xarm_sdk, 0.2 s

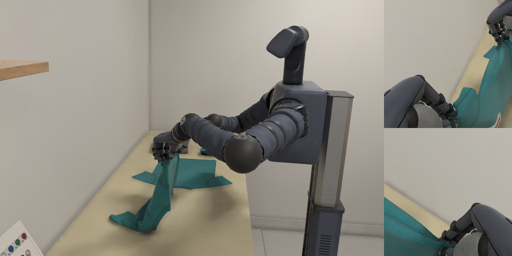R 513 -148 216, 35 0 -94, 94 -2 35, 0, tips 15 38 124, 22 51 126, 4 50 126, -12 47 122, -27 49 109. L 485 152 290, 21 -17 -96, -73 63 -27, 0, tips 15 -37 125, 20 -51 126, 5 -48 126, -12 -47 122, -28 -49 109. Base. Camera 203 1395 726, 15 -96 -24, -99 -16 3
right.set_servo_cartesian([512.7, -148.3, 216.1, 159.5, -0.1, 88.9])
right.set_gripper_position(0)
right.move_thumb(14.9, 37.8, 124.2)
right.move_index(22.0, 51.0, 125.9)
right.move_middle(4.4, 50.4, 125.6)
right.move_ring(-12.5, 47.2, 122.0)
right.move_little(-27.3, 48.8, 109.3)
left.set_servo_cartesian([485.2, 152.3, 290.1, -164.1, 0.3, -130.5])
left.set_gripper_position(0)
left.move_thumb(14.7, -37.2, 125.0)
left.move_index(20.2, -51.1, 125.8)
left.move_middle(5.1, -48.4, 125.7)
left.move_ring(-12.4, -46.8, 121.9)
left.move_little(-28.0, -48.7, 109.3)
base.move(0.0, 0.0, 0.0)

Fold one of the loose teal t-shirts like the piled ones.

right.set_servo_cartesian([509.5, -148.4, 215.0, 160.0, 0.1, 88.9])
right.move_thumb(19.0, 67.2, 109.8)
right.move_index(18.9, 32.0, 116.9)
right.move_middle(4.9, 41.1, 120.5)
right.move_ring(-12.5, 48.0, 122.0)
right.move_little(-27.2, 48.8, 109.3)
left.set_servo_cartesian([480.5, 152.8, 287.9, -164.8, 0.1, -134.5])
left.move_thumb(19.0, -70.2, 109.5)
left.move_index(19.3, -31.1, 116.8)
left.move_middle(5.0, -40.0, 121.1)
left.move_ring(-12.4, -47.5, 121.9)
left.move_little(-27.5, -49.5, 109.2)
